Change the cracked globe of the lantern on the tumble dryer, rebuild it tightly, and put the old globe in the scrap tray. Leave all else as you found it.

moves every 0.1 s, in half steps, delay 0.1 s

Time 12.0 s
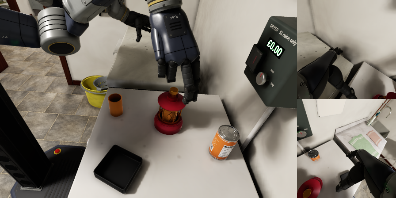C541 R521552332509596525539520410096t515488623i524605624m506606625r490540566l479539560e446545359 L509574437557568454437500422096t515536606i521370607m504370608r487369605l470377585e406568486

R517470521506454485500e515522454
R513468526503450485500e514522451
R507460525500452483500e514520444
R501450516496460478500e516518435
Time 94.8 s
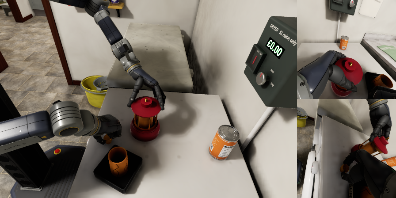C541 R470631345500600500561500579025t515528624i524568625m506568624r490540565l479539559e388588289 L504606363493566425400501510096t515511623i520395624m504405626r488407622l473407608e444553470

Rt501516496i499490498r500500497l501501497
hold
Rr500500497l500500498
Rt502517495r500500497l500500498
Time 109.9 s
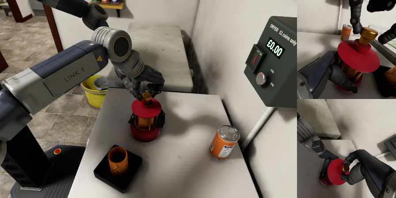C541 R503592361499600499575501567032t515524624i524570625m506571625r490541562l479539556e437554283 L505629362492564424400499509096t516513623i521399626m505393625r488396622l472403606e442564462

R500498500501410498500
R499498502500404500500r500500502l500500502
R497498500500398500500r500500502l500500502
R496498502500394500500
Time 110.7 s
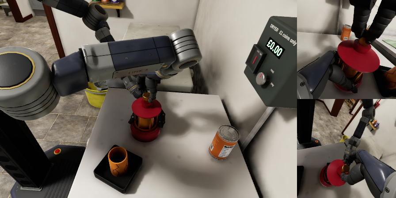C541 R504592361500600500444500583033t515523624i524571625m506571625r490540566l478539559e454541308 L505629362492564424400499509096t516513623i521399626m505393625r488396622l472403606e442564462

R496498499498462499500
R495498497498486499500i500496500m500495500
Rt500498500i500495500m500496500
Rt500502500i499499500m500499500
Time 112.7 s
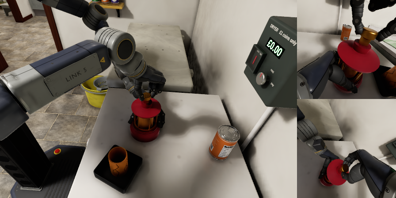C541 R503592361499600500585500553022t514528624i524566625m506566625r490542556l478541551e438551282 L504629362492564424400499509096t516513623i521400626m505393625r489396622l472403606e442564462

R498500503498598499500
R499500502498606499500
R499500502500612500500e544506594
R499500502498614499500
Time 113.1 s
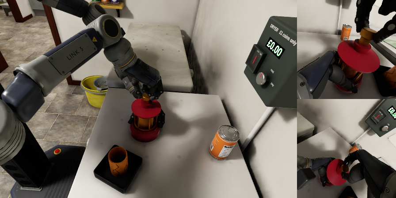C541 R504592361500600501600500491022t515528624i524566625m506565625r490543556l478542551e443553292 L504629362492564424400499509096t516513623i521400626m505393625r489396622l472403606e442564462

R499500502497610500500t502514496i498493498m500492497e537496608
R496500502497574500500t501506499i499497499m500497499
R496500502497524500500t501500500i500501500m500501500
R497500500500466500500t500498500i501502500m500502500
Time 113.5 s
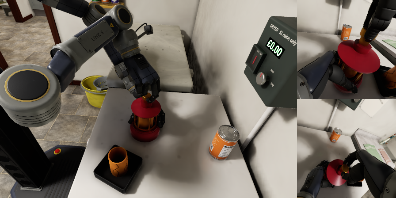C541 R504592361500600500567500426023t515528624i524566625m506566625r490543556l478542551e451553311 L504629362492564424400499509096t516513623i521400626m505393625r489396622l472403606e442564462

R497500498500418500500t500497500i501503500m500503500e479500422
R497500498500394500500t500496500i500504500m500504500 Lt493479504i499509502r500504501
R497500498500390500500i500503500e461494402
R497498498500390500500r500499502l500499502
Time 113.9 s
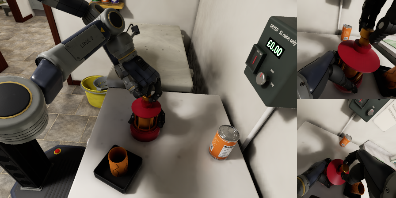C541 R503592361500600500597500478031t515524624i524570625m505569625r490543556l478542551e444553293 L505628362492564424400499509096t516513623i521399626m505393625r488396622l472403606e442564462

R498498499500390500500r500496503l500499504e463480423
R500498500503398500500m501501500r500499505l500499503e476472444
R501496498503412500500r500499503l501498503
R501496498501418498500r500500503l501498503
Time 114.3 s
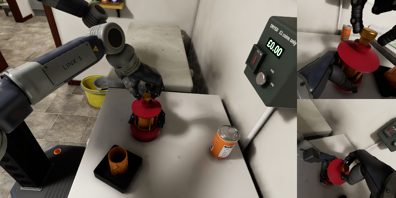C541 R503593361500600500585501553033t515523624i524571625m506571625r490541560l478540555e438548281 L505628362492564424400499509096t516513623i521399626m505393625r488396622l472403606e442564462

R500498500501418498500i499500500
R500498500500418500500t500499500r500500502
R499498502500414500500r500500502l500500502
R499498502500406500500r500500502
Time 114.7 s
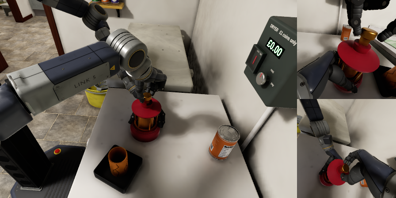C541 R504592360500600499540501592034t515523624i523571625m506571625r490541562l479538557e441548284 L505628362492564424400499509096t516513623i521399626m505393625r488396622l472403606e442564462

R499500502500400500500r500500502e552478573
R499500502500394500500r500500502l500501501
R497500500500394500500r500500502e557454608
R496498502500404500500
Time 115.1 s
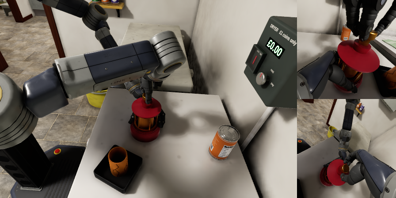C541 R504592360500600499475500597034t515522624i523571625m506571625r490541564l478539559e449545296 L505628362492564424400499509096t516513623i521399626m505393625r488396622l472403606e442564462

R499496502501416498500
R497498500500434500500t500504500i500495500m500495500
R497498498498464499500
R495498497498488499500m500495500
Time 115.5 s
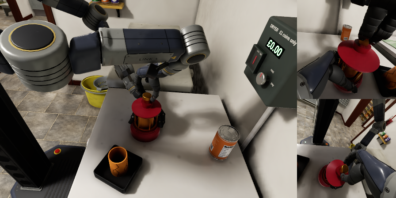C541 R504592361500600501421499561030t515524624i523569625m506569625r490540566l478539559e457535322 L505628362492564424400499509096t516513623i521399626m505393625r488396622l472403606e442564462

Rt500504500i500496500m500496500
Rt501501500i500499500m500499500
Rt501508498i500496499m500496498r500500499l501500499
Rt502515496i499493498m500493497r500500497l501500497
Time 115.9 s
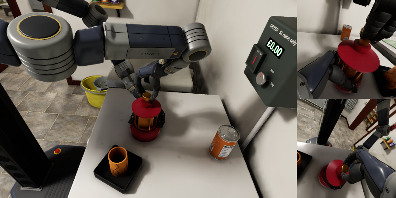C541 R504592361500600500420500560026t514525624i523566626m506566626r490540566l478539559e457535322 L505628362492564424400499509096t516513623i521399626m505393625r488396622l472403606e442564462

Rt502517495i499492497m499492496
R495500497500504500500r500500497
R495500497500528500500t502517495i499491497m499491497r500500497l501500498e495510455
R497500498500558500500i499491498l501501498
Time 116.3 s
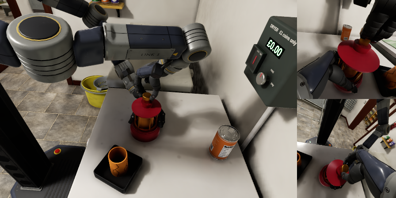C541 R504592361500600500422500562022t514528624i524565625m506565624r490540562l479539556e457535322 L505628362492564424400499509096t516513623i521399626m505393625r488396622l472403606e442564462

R495500497500576500500r500500497l500500498e472532393
R495500497501592498500t503516496r500500497l500500498
R495500497501606498500e448538386
R497500498503608500500r499501497l500501498
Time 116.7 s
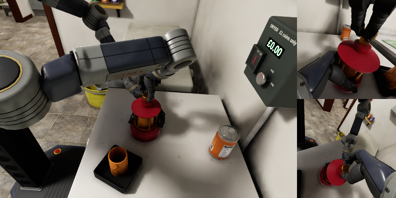C541 R504592361500600499482501598022t514528624i524565625m506565625r491540559l479540553e448543294 L504628362492564424400499509096t516513623i521399626m505393625r488396622l472403606e442564462

R497500498502602501500e452516425
R496500499500594500500
R497500500501586498500r500501499l500501499
R497500500501582498500
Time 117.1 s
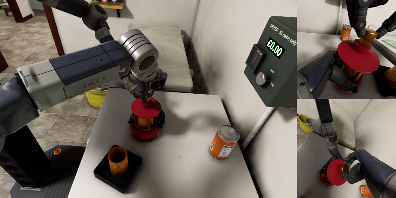C541 R504592361500600500550500587022t514528624i524565625m506565625r490541557l478541552e440545281 L504628362492564424400499510096t516513623i521399626m505393625r488396622l472403606e442564462

R497500500500580500500
R496500502500580500500r500502499
R496502502500582500500
R496500502500588500500
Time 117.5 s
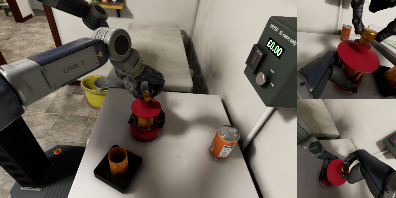C541 R504592361500600500586500550022t514528624i524565625m506565625r490543556l478541551e439543279 L504628362492564424400499510096t516513623i521400626m505393625r488396622l472403606e442564462

R496500502500596500500
R498500503498602499500e542510576
R498500503497608500500
R498500503497612500500e543504606
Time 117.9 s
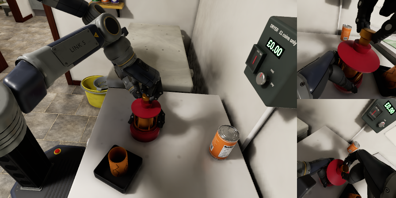C541 R504592361500600501596500471022t514528624i524565625m506565625r490543556l478541551e448547295 L504628362492564424400499510096t516513623i521400626m505393625r488396622l472403606e442564462

R498500503498610499500t502514496m500493497
R496500502498574499500t501506499i499496499m500497499
R497500500499526502500t500499500i500501500m500501500
R498500499499468502500t500498500i500502500m500502500e495494472
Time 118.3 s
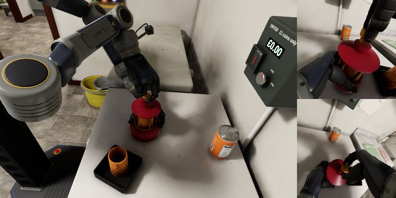C541 R504592361500600500568500426023t514527624i524566625m506565625r490543556l478541551e452548309 L504628362492564424400499510096t516513623i521400626m505393625r488396622l472403606e442564462

R497500498500418500500t500497500i500503500m500503500
R497500498500394500500t500496500i500504500m500504500e469490401
R497500498500390500500t500497500m500503500
R498498499500392500500m500502500r500499501l500500501e457490411
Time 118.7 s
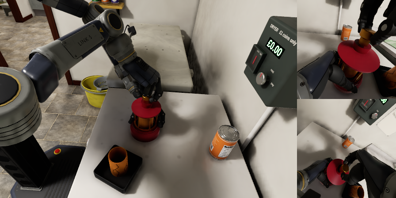C541 R503593361499600499597501478031t514524624i524570625m506569625r490543556l478541551e448546296 L505628362492564424400499509096t516513623i521400626m505393625r488396622l472403606e442564462

R497498500503394500500m500501500r500498504e461480427
R497498500503402500500t501500500r500499503l501498505e471472443
R500498497501414498500m501501500r500498506l500499503
R501496498501420498500
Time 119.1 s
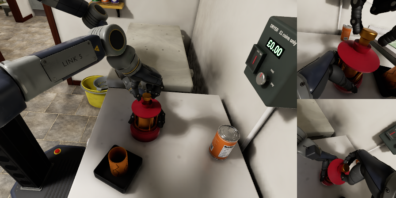C541 R503593360500600499582501557033t515523624i524571625m506571625r490541560l478540555e440542279 L505628362492564424400499509096t516513623i521400626m505393625r488396622l472403606e442564462

R502496501503422500500r500499504l500500502
R502498501500422500500
R499500502500422500500r500500502
R497498500500414500500t500499500r500500502l500500502
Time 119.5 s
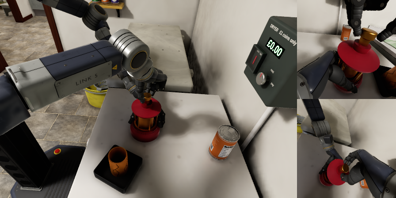C541 R504592360500600500544500590033t515523624i524571625m506571625r490540564l478540557e440543280 L505628362492564424400499509096t516513623i521400626m505393625r488396622l472403606e442564462

R497500500500406500500r500500502e540496562
R499500502500400500500
R499498502501394498500l501500501
R496498502501398498500e552460614
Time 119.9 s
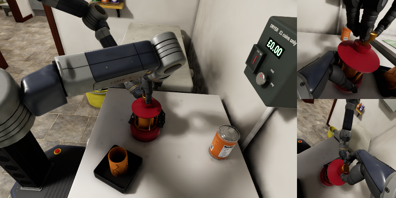C541 R504593360500600500465500594034t515522624i524571625m506571625r490540566l478540558e451542298 L505628362492564424400499509096t516513623i521400626m505393625r488396622l472403606e442564462

R497500500498410499500
R500498500498422499500t500502500i500496500m500497500l500499501
R496498499500450500500t500504500i500495500m500495500
R494498498498478499500i500495500
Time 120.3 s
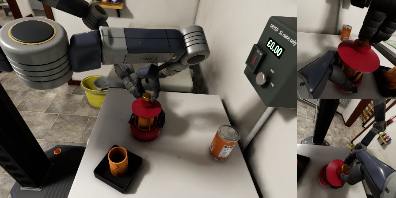C541 R504592361500600501421499562030t515524624i524568625m506569625r490540566l479539559e457534321 L505628362492564424400499509096t516513623i521400626m505393625r488396622l472403606e442564462

R496500495t500503500i500496500m500495500
Rt501500500i500499500m500499500
Rt501507499i499496499m500497499r500500499l500500499
Rt501514496i499493497m499494497r500500497l501500497
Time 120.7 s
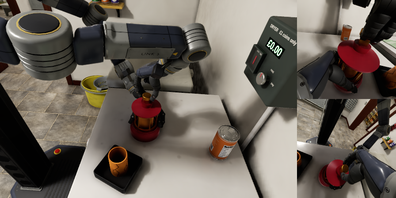C541 R504592361500600500420500559026t515525624i524566626m506566625r490540566l478539559e457534322 L505628362492564424400499509096t516513623i521399626m505393625r488396622l472403606e442564462

Rt501517496i499491497m499492497
Rr500500497l501501497
R497498498500514500500t502516496i498490498m500492498r500500497l501501497
R497500498500544500500e490512427
R495500497500570500500i498489497m500492497r500500497l500500498
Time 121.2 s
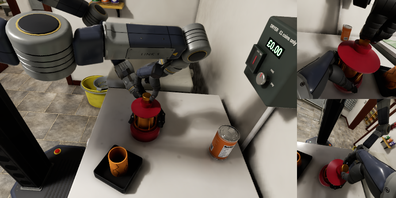C541 R504592361500600500422500563022t515528624i524566625m506565625r490540562l479540556e457535320 L505628362492564424400499509096t516513623i521400626m505393625r488396622l472403606e442564462

R495500497500586500500t501515496r500500497l500500498
R497500498501598498500
R497500498501604498500i499490497r500501498l500501498e448522393
R495500497503606500500
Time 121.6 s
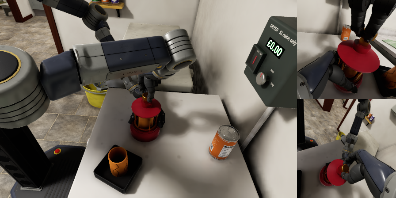C541 R504592361500600499471501596022t514528624i524565625m506565625r491540559l479540553e450541296 L505628362492564424400499509096t516513623i521400626m505393625r488396622l472403606e442564462

R497500498503598500500
R497500498503586500500r499501499l500501499e471484451
R496500499500580500500
R496500499500578500500e493478483
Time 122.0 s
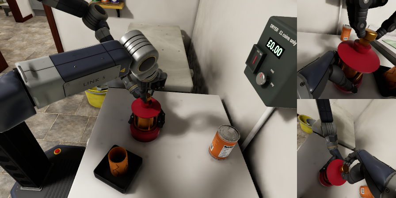C541 R504592361500600500542500591022t514528624i524565625m506565625r490541557l479541552e441540280 L504628362492564424400499509096t516513623i521400626m505393625r488396622l472403606e442564462

R497500500500576500500t503516495r500501499
R496500499500576500500
R496500499500580500500
R497500500500584500500
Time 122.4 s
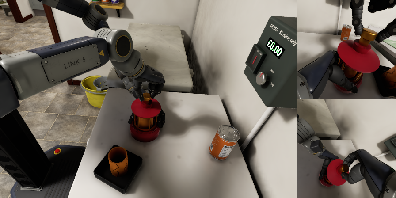C541 R504592360500600500588500548022t514528624i524565625m506565625r490542556l478542551e442536280 L504628362492564424400499510096t516513623i521400626m505393625r488396622l472403606e442564462

R496500502498590499500
R498500503498600499500e544508577
R499500502500606500500
R498498503499604502500t504514496i498491497r500501499e539512598
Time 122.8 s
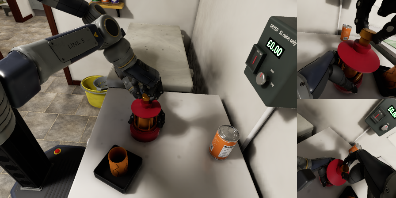C541 R504593361500600501599500490022t514528624i524565625m506565625r490542556l478542551e447538289 L504628362492564424400499510096t516513623i521400626m505393625r488396622l472403606e442564462

R496498502497572500500t502507499i499496499m500497499
Rt499500500i500501500m500501500r500499500
R496498499500476500500t500498500i500502500m500502500r500499500 Lt494479504i501509502r502505501
R496500499500430500500t500497500i500503500m500503500e479492436
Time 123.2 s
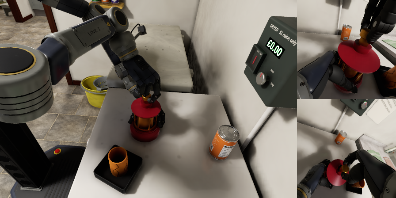C541 R504592361500600500583500444025t513527624i524566625m506567625r490542556l478542551e452540300 L505628362492564424400499510096t516513623i521400626m505393625r488396622l472403606e442564462

R497500498500408500500t500496500i500503500m500503500
R497498498500402500500t500498500m500503500e463486420
R498498499500404500500
R498500499500404500500i500502500r500499502l500499501e467482443
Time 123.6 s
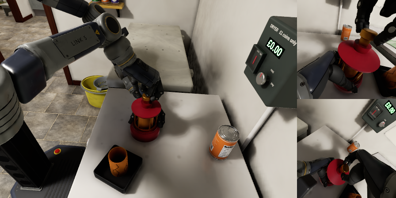C541 R503593361500600500600500509031t513524624i524570625m506570625r490542556l478542551e444537284 L505629362492564424400499509096t516513623i522400626m505393625r489396622l472403606e442564462

R498500499500412500500t501499500m500501500r500499504l501497503e477474460
R498498499501420498500l500498505
R500496500503426500500
R501498498502428501500r500500504l500500503
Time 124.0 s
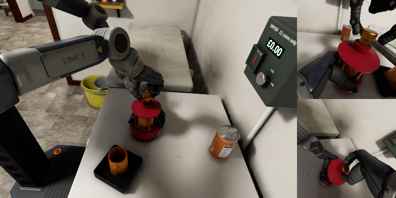C541 R503593361500600499579501561033t514523624i524571625m506571625r490541559l479539554e441534278 L505629362492564424400499509096t516513623i522400626m505393625r489396622l472403606e442564462

R500498500500426500500
R496500502501434498500t501504501i499494500m500495500r500499505l501500504
R496500502501460498500
R497500500500484500500
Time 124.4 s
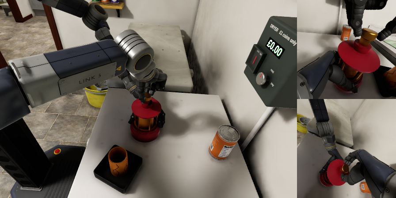C541 R504592360500600500539500592032t514523624i524571626m506570625r490541563l479539557e441540280 L505629362492564424400499509096t516513623i522400626m505393625r489396622l472403606e442564462

Rt500502500i500499500
Rt500507498i500496499m500497499l500500499
Rt501514496i499493498m500494498r500500497l500500497
Rt501518494i499491497m500491496
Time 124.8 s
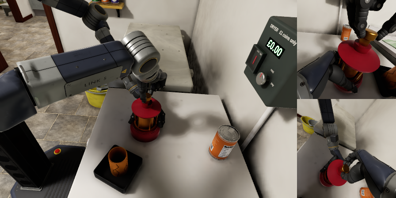C541 R504593361500600500532500595024t515527624i524566625m506567625r490540566l479539559e442540282 L505629362492564424400499509096t516513623i522400626m505393625r489396622l472403606e442564462

Rt501517495r500500497l501500497
Rt501517495i499490498m500491497r500500497l501501498
R499498502r500500497l501501498
R502498501r500500497l500500498
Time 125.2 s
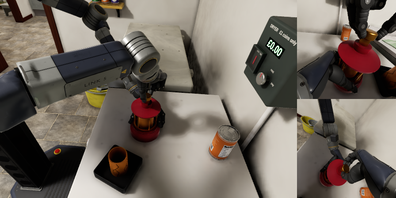C541 R504593361500600500532500595022t515528624i524565625m506566625r491540562l479540556e442541281 L505629362492564424400499509096t516513623i522400626m505393625r489396622l472403606e442564462

Rr500500497l500500498
hold
Rt501516495i498492497m500493497r500501498l500501498
Rt500515496i498493498m500493498l500501498e503490500
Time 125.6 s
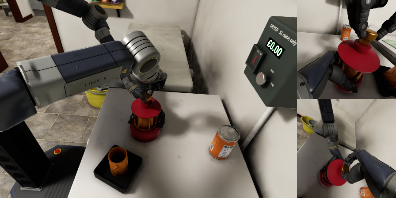C541 R503593361499600500532500595022t516528624i524564626m506566625r491540558l479540553e442541282 L504629362492564424400499509096t516513623i522400626m505393625r489396622l472403606e442564462

R502498501498520499500
R502498501498546499500t500517496i499493498r499501499
R500498500501562498500l500501499
R500498500501564498500t500516496r499501499
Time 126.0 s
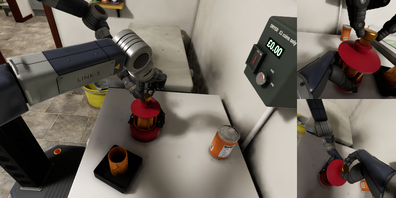C541 R503593361500600500557500582023t516527625i524564625m507566625r490541557l478541552e441536279 L504629362492564424400499509096t516513623i522400626m505393625r489396622l472403606e442564462

R502498501501546498500t500514496i499494498m499494498r500501499
R502498501501520498500t500513496r500502499 Lt495479504i499508502r500504501
Rt500512497i499495499m500495498
Ri499496499m500496498
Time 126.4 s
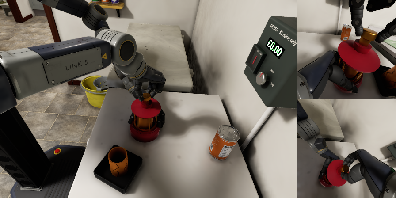C541 R504593361500600501573500569023t515527624i524564625m506565625r490542556l478542551e441533278 L504629362492564424400499509096t516513623i522399626m505393625r489396622l472403606e442564462

R500498500500502500500t500514497i499495499m500495498
R500500500499522502500t500514496e503512507
R500500500499552502500e502538514
R500500500498570499500e502566526
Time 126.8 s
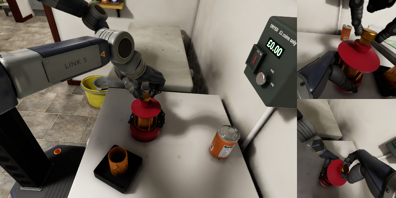C541 R503593361499600500584501554023t515527624i524564626m506566625r490543556l478542551e441537279 L504629362492564424400500510096t516513623i522399626m505393625r488396622l472403606e442564462

R500498500500552497500
R501498498500522500500e502524514
R501498498500506500500t505514497
hold
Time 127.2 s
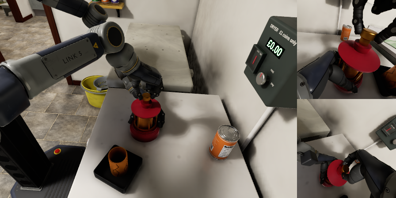C541 R504593361500600500594500534023t512527624i524563625m506566625r490543556l478542551e441544282 L504628362492564424400500510096t516513623i522399626m505393625r488396622l472403606e442564462

hold
R500500497499546502500e510532534
R500500497499586502500
R500500500500566500500t506513497
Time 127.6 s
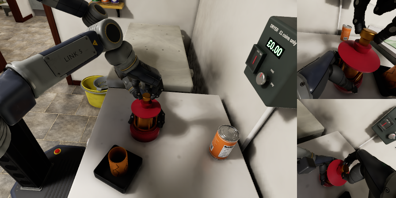C541 R504592361500600501600500503023t511527624i524564625m506566625r490543556l478542551e444549288 L504628362492564424400499510096t516513623i521399626m505393625r488396622l472403606e442564462

Rt508512497i498496498
Rt510512497
Ri499497499m500495498
Rt506509498i499497499m500496498
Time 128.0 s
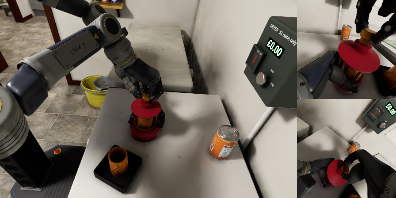C541 R504593361500600500600500493023t513527624i524564625m506566625r490543556l478542551e445549291 L504628362492564424400499510096t516513623i522399626m505393625r488396622l472403606e442564462

R498498499t501503500i500499500m500499500
R498498499500490500500t499499500i500501500m500501500
R497500498500454500500t499498500i500502500m500502500
R497500498500422500500t503505499i499499500m500499500r500497510l501497509e471490448
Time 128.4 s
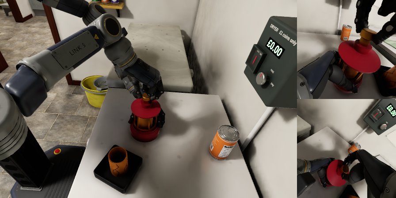C541 R504592361500600500600500500026t512525625i524565625m506567625r490543556l478542551e444549290 L504628362492564424400499510096t516513623i521399626m505393625r488396622l472403606e442564462

R494498498501438498500t503512498i499495499m500495499r500497509l501497507
R496498499501472498500t504521495i498490498m499491497r500499505l500499504
R496500502500490500500t502525492i498486496m499489496r500501497l500501498
Rt501522493r500500497
